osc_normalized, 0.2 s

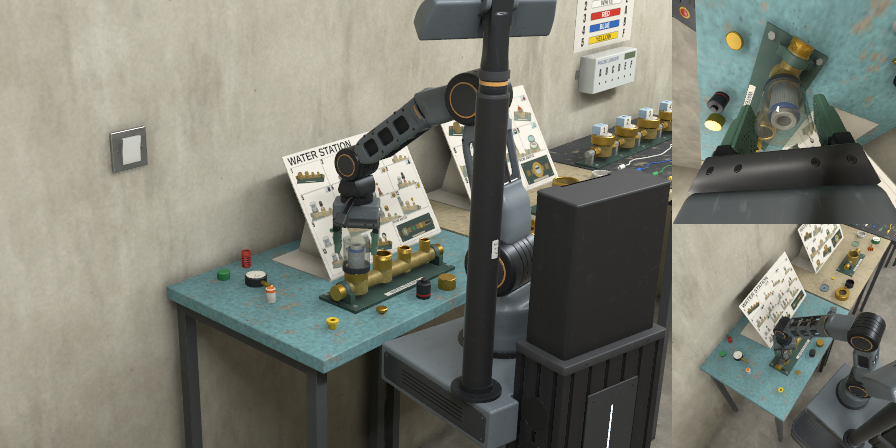R 408 94 122, 0 0 -100, 67 74 0, 67. Camera -1162 1212 885, 78 -53 -35, -56 -83 0

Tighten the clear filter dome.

[0.000, 0.002, -0.001, 0.000, -0.001, 0.609, -0.43]
